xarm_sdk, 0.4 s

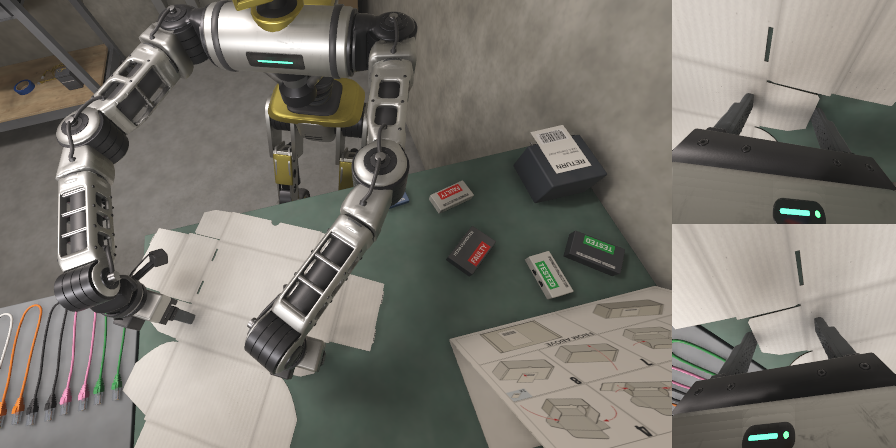R 607 -158 16, 6 3 -100, 8 100 3, 81. L 628 130 16, 5 -4 -100, 7 100 -3, 81. Base. Camera 612 254 641, -38 -15 -91, -19 98 -8
right.set_servo_cartesian([606.7, -158.0, 15.9, 178.1, 3.0, 175.6])
right.set_gripper_position(628)
left.set_servo_cartesian([628.3, 129.8, 16.1, -178.2, 3.1, 176.1])
left.set_gripper_position(625)
base.move(0.0, 0.0, 0.0)

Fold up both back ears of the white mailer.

right.set_servo_cartesian([607.3, -144.5, 42.6, 177.0, 3.1, 175.8])
right.set_gripper_position(613)
left.set_servo_cartesian([626.6, 115.9, 43.2, -177.2, 3.1, 175.9])
left.set_gripper_position(610)
base.move(-0.1, 0.0, 0.0)
